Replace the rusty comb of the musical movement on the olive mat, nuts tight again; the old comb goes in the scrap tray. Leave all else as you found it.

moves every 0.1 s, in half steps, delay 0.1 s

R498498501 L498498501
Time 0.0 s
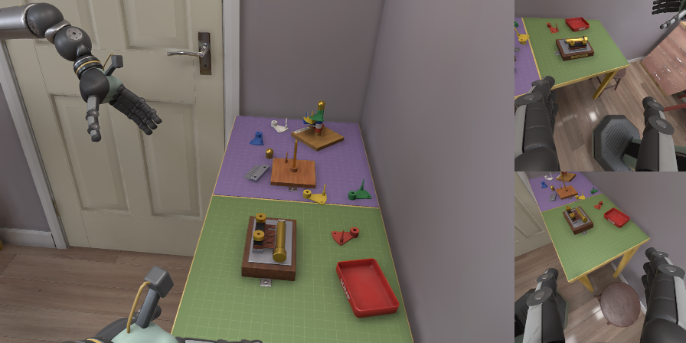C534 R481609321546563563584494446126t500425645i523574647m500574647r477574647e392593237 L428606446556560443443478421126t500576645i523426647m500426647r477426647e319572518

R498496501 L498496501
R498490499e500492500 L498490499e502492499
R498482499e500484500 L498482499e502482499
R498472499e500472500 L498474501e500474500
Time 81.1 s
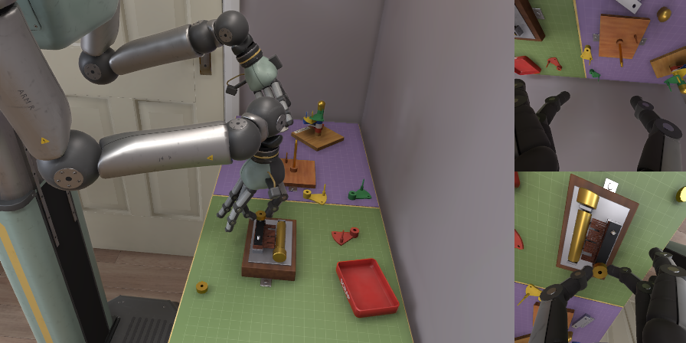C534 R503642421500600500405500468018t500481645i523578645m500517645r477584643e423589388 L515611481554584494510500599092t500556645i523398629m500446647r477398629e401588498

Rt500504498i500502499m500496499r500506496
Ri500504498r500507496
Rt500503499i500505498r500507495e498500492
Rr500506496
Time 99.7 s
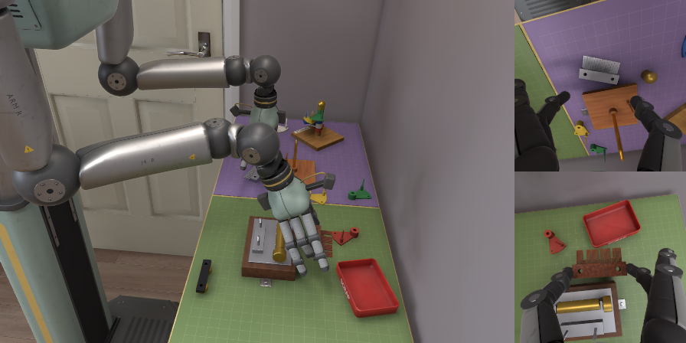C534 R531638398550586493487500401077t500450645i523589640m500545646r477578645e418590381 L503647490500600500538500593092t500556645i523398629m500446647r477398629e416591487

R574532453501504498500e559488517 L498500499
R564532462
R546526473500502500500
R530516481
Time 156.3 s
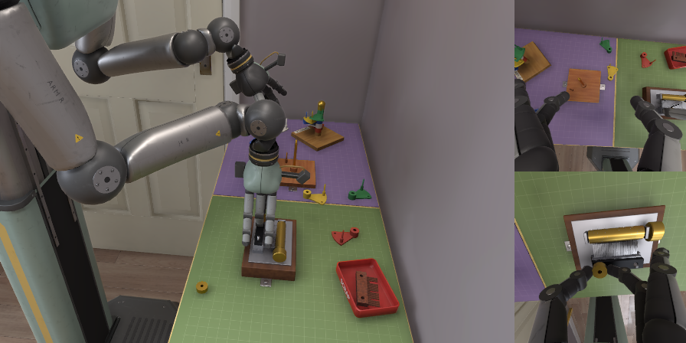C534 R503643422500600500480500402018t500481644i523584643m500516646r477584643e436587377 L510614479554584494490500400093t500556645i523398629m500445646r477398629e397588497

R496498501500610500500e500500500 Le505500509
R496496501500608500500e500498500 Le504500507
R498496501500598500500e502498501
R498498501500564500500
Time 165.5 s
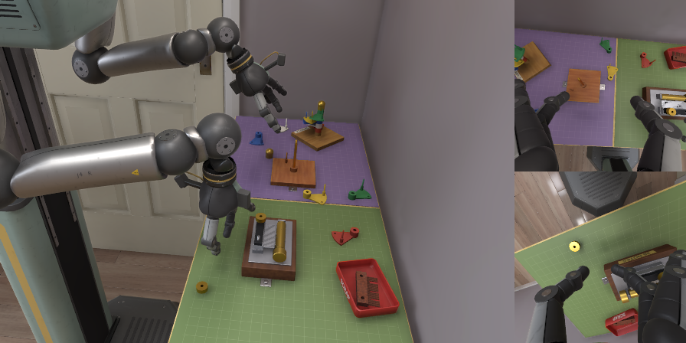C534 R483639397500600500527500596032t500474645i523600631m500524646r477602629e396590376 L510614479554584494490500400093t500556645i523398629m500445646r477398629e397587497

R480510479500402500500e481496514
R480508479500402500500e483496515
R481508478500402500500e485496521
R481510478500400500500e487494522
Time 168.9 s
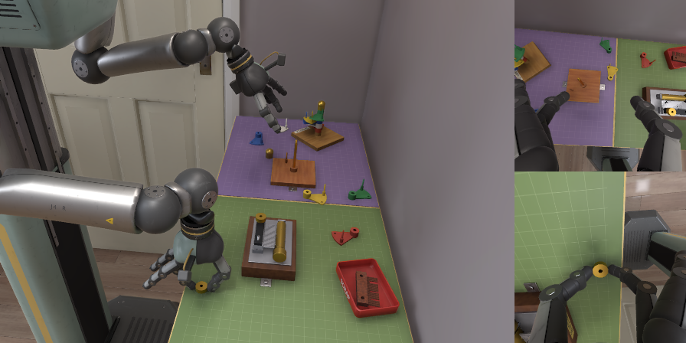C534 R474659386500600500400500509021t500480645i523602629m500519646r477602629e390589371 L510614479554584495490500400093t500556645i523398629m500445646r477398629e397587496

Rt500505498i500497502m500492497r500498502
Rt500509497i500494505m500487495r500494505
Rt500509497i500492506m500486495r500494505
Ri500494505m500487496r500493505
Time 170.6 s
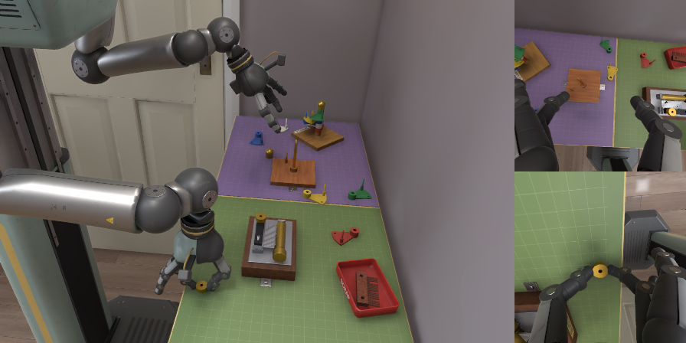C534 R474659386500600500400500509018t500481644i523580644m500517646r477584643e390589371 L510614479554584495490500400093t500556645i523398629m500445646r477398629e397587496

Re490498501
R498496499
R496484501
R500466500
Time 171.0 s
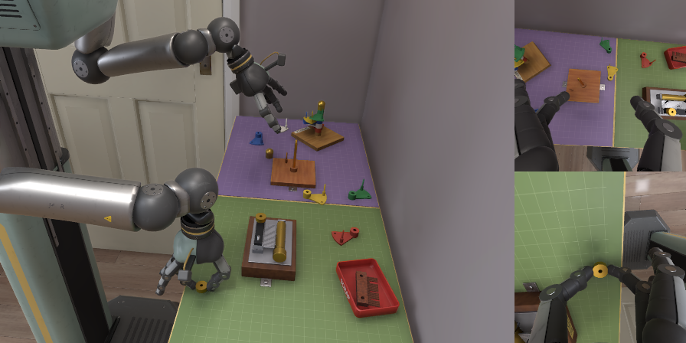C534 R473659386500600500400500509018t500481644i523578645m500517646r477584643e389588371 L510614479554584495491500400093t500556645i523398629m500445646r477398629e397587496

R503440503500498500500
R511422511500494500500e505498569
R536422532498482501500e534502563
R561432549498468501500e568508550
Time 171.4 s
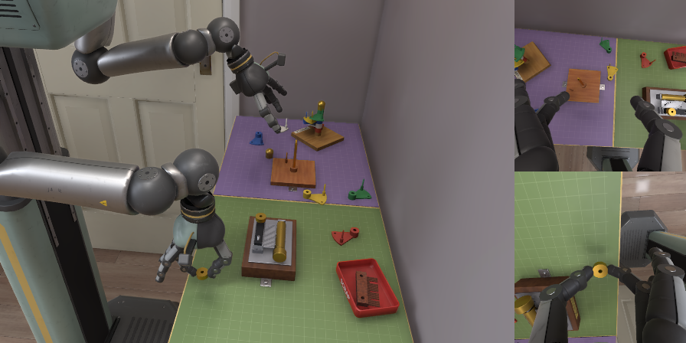C534 R475647387500600501400500507018t500481644i523578646m500517646r477584643e388588383 L510614479554584495491500400093t500556645i523398629m500445646r477398629e397587496

R579452559500460500500e584510525
R584472562500458500500e586508505
R576486558500462500500e585504499
R564494553500466500500e572500499
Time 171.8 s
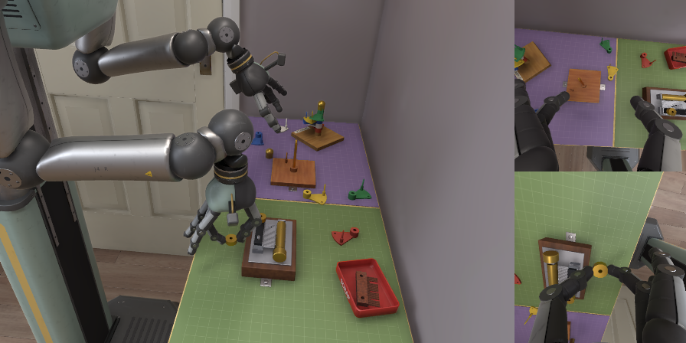C534 R490637399500600500402500480018t500481644i523578646m500517646r477584643e405590389 L510614479554584494491500400093t500556645i523398629m500445646r477398629e398588497

R544498538502476499500e551500496
R524498520501486498500e528500494
R508498508e511500495
hold
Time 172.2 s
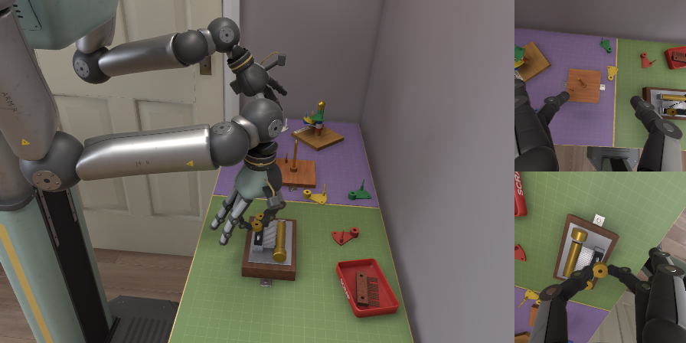C534 R501636407500600500408500462018t500481644i523578646m500517646r477584643e416590389 L510614479554584494490500400093t500556645i523398629m500445646r477398629e397588497

hold
hold
hold
hold
hold
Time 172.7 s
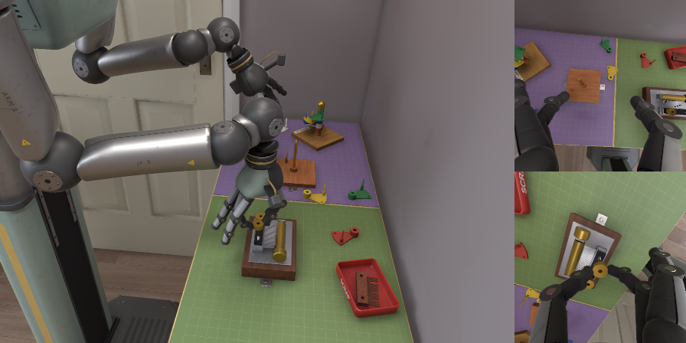C534 R501636408500600500408500462018t500481644i523578646m500517646r477584643e416590388 L510614479554584494491500400093t500556645i523398629m500445646r477398629e397587497

R499506498
R501516498t500509497i500501499m500486494
R501524498t500510497m500485494
R501526498i500500499
R499520498i500499500
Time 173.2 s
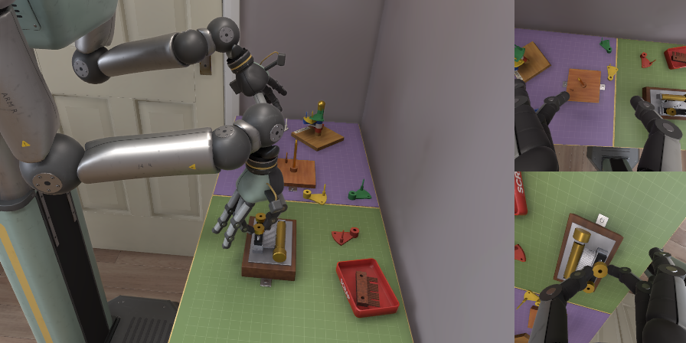C534 R502639407500600500408500462018t500481644i523578645m500517646r477584643e417590386 L510614479554584494490500400093t500556645i523398629m500445646r477398629e397587497

R498512499500502500500
R498504501500510500500
R499500498500524500500
R499500498500542500500
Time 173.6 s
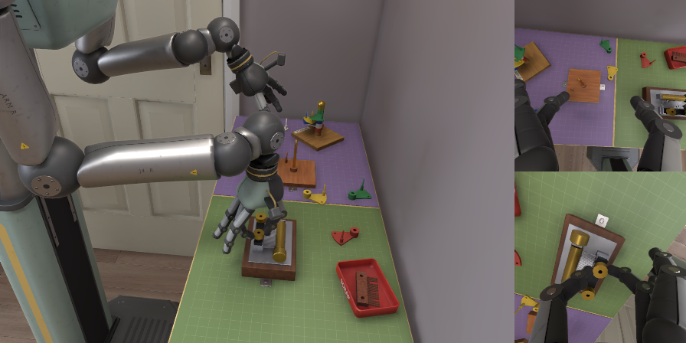C534 R502642407500600500407500464018t500481644i523577645m500517646r477584643e417590385 L510614479554584494490500400093t500556645i523398629m500445646r477398629e397587497

R499500498500562500500
R499500498500584500500
R498500499500600500500
R498500499500606500500
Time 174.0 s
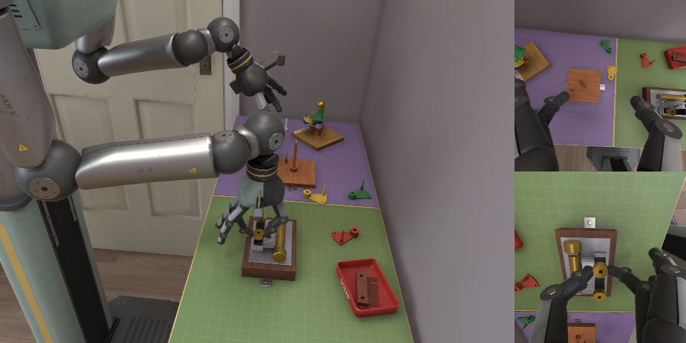C534 R502642407500600500400500508018t500482644i523577645m500517646r477584643e417590382 L510614479554584494490500400093t500556645i523398629m500445646r477398629e397587497

R498500499500606500500
R499500498500608500500
R500500500500606500500
R498500499500606500500
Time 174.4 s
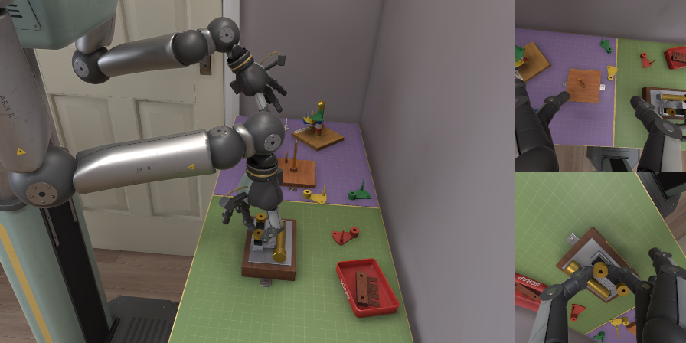C534 R502642407500600500436500577018t500482644i523577645m500517646r477584643e416591379 L510614479554584494491500400093t500556645i523398629m500445646r477398629e397587497

R498500499500604500500
R500500500498606501500
R499500498498606501500
R498500499499606498500e517498481
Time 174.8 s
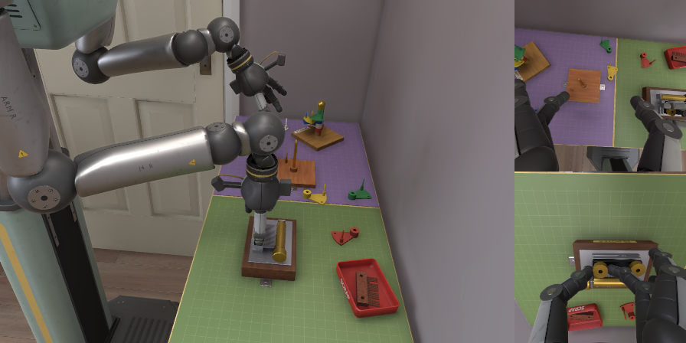C534 R502642407500600500510500599018t500482644i523577645m500517646r477584643e418591375 L510614479554584494490500400093t500556645i523398629m500445646r477398629e397587497

R498500501499604498500
R498500499500604500500
R500500500500608500500
R498500501500608500500
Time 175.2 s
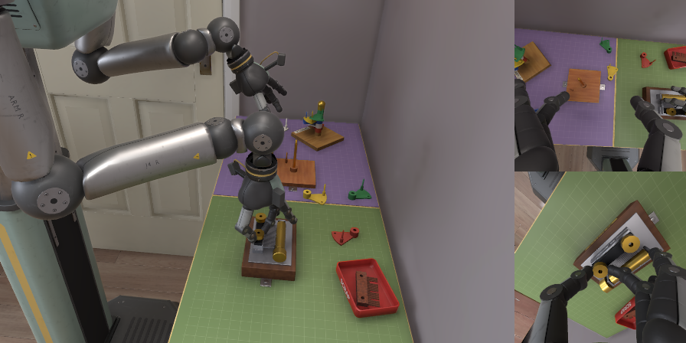C534 R502642407500600500578500563018t500482644i523577645m500517646r477584643e421590372 L510614479554584495490500400093t500556645i523398629m500445646r477398629e397587496

R498500499500606500500m500486495
R499500498500606500500
R500500500500606500500
R498500501500606500500
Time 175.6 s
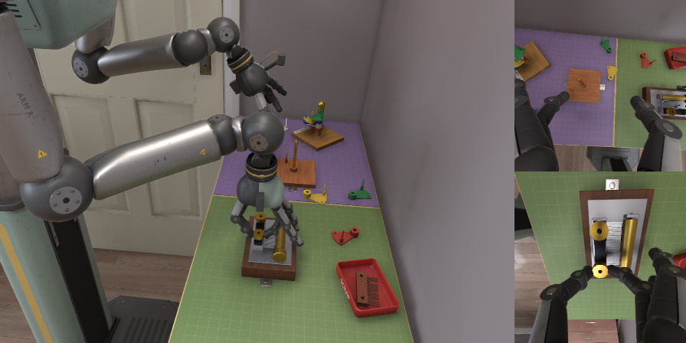C534 R502643407500600500599500487018t500481645i523577645m500517646r477584643e426589370 L510614479554584494491500400093t500556645i523398629m500445646r477398629e397587496

R498500501500604500500
R498500501500604500500
R500500500500606500500e510498497
R498500501500608500500e501500502
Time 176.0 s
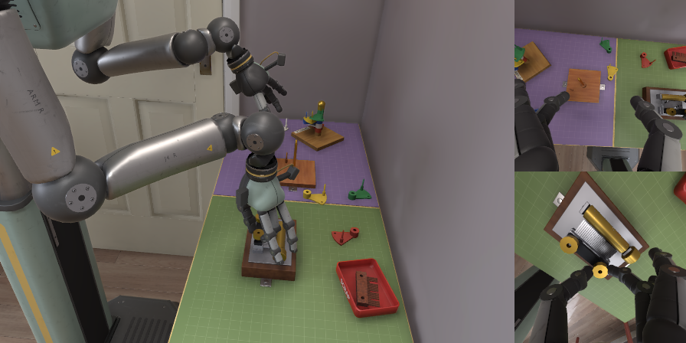C534 R502643408500600500561500420018t500481645i523577645m500517646r477584643e431588368 L510614479554584495490500400093t500556645i523398629m500445646r477398629e397587496

R498500501500606500500e499500502
R498500501500606500500e499500502
R498500501500606500500e501500502
R498500501500608500500e502498501
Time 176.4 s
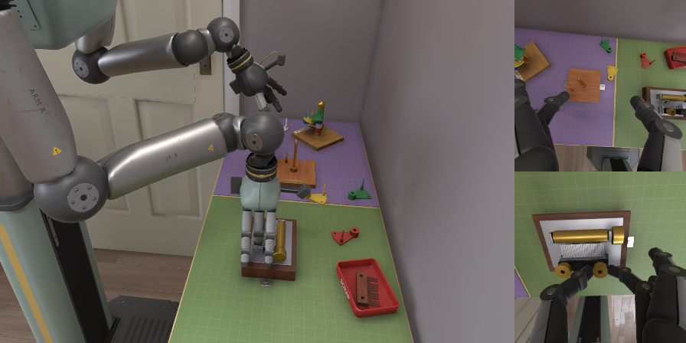C534 R502643408500600500486500401018t500481645i523577645m500517646r477584643e431588368 L510614479554584495490500400093t500556645i523398629m500445646r477398629e397588497

R498500501500608500500e502500501
R498500501500606500500e501500502
R498500501500602500500m500487496e499500502
R498500501500586500500
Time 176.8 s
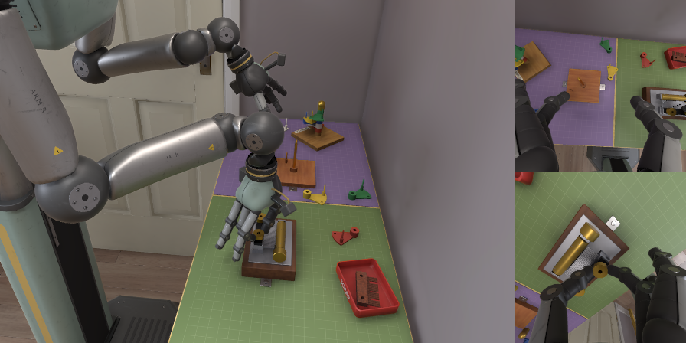C534 R501643408500600500419500442018t500481645i523577645m500517646r477584643e431588368 L510614479554584495490500400093t500556645i523398629m500445646r477398629e397587497

R498500501500562500500e502500501
R498500499500532500500t500509497
R498500499500510500500m500488496
Rt500508497
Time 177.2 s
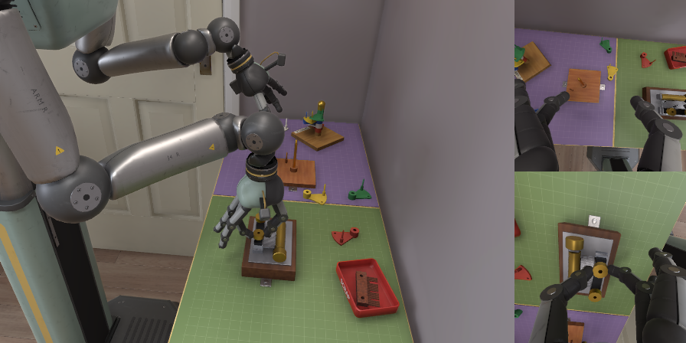C534 R502643408500600500401500486018t500481645i523577645m500517646r477584643e432588368 L510614479554584495491500400093t500556645i523398629m500445646r477398629e397588497

R498500501m500489496
Rt500506498m500492497r500504497
R498500501500496500500t500502499m500497499r500501499
R498500501500492500500t500499500m500501500r500501500
R498500499500490500500
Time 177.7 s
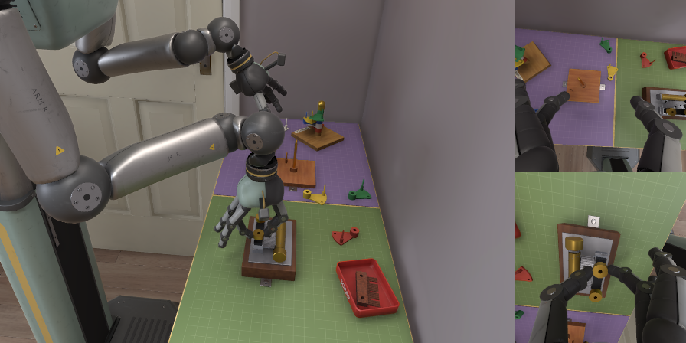C534 R502643408500600500401500486019t500481645i523577645m500518646r477583644e432588368 L510614479554584495490500400093t500556645i523398629m500445646r477398629e397588497

R498500499500484500500t500499500
R498500499500448500500t500499500m500501500
R498498501500410500500t500496500i500505498m500503500r500504498
R499498498500394500500t500496500m500504500
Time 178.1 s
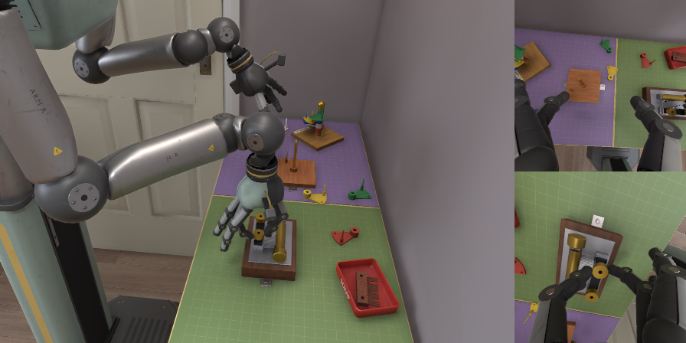C534 R502643408499600500406499466022t500479645i523577645m500519646r477584643e430588368 L510614479554584494490500400093t500556645i523398629m500445646r477398629e397588497

R499498498501388498500i500504498m500502500
R498498499502386499500i500511494m500501500r500507495
R498498501500388500500i500514492m500501500r500509494
R500498500500390500500i500513491r500514490
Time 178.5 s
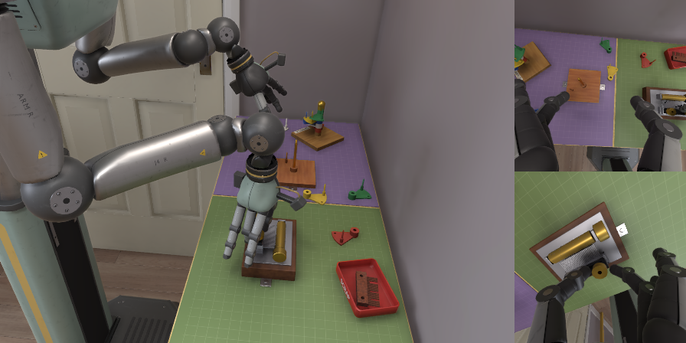C534 R502643407499600500461500408028t500476645i523584642m500522646r477586642e424590370 L510614479554584494490500400093t500556645i523398629m500445646r477398629e397588497

R500500500500390500500i500511492
R500498500502390499500i500504496r500506495
R498498501502388499500i500504496r500504497
R498498501502390499500i500505496r500504497
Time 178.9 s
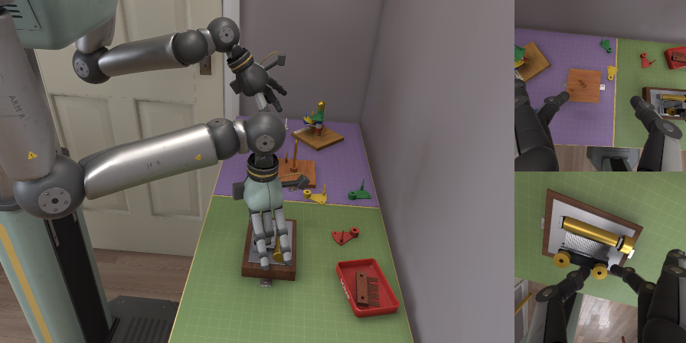C534 R502643407499600500542500409030t500475645i523598634m500523646r477597634e420590373 L510614479554584495490500400093t500556645i523398629m500445646r477398629e397588497

R498500499500392500500r500507494
R498500501500390500500r500504496
R500498500502390499500i500501499r500503498
R498498501502390499500
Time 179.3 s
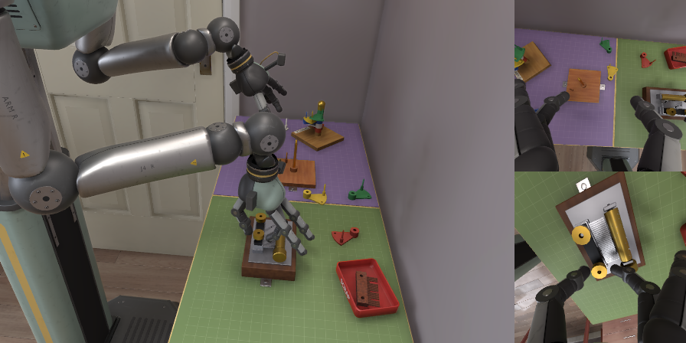C534 R502643407499600500595500470030t500475645i523602629m500523646r477602630e418591376 L510614479554584494490500400093t500556645i523398629m500445646r477398629e397588497

R496500501500390500500
R498498501500390500500
R498498501500390500500
R498498501502390499500
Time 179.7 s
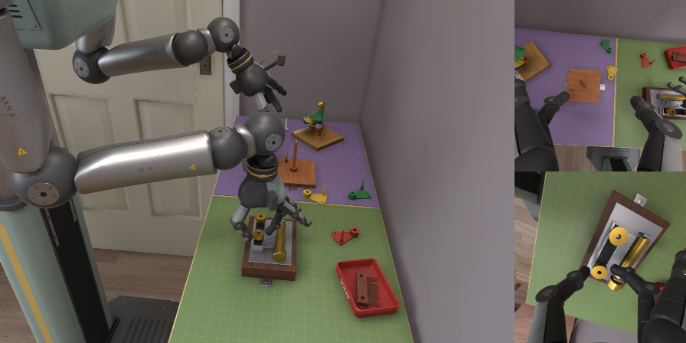C534 R502643407500600500586500550030t500475645i523603629m500523646r477602630e417591380 L510614479554584494491500400093t500556645i523398629m500445646r477398629e397588497

R498500499502390499500
R496500501500388500500
R496498501500390500500
R498498501500390500500
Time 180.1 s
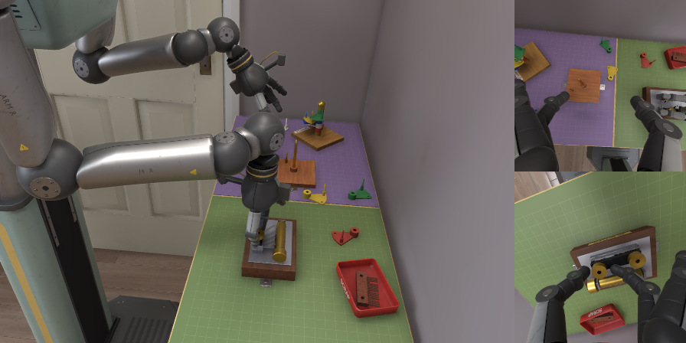C534 R502643408500600500520500598030t500475645i523603629m500523646r477602630e417590384 L510614479554584494491500400093t500556645i523398629m500445646r477398629e397588497

R498498499500390500500
R498498499500390500500e508496512
R498498499500390500500e503498503
R498498499500388500500e501500502
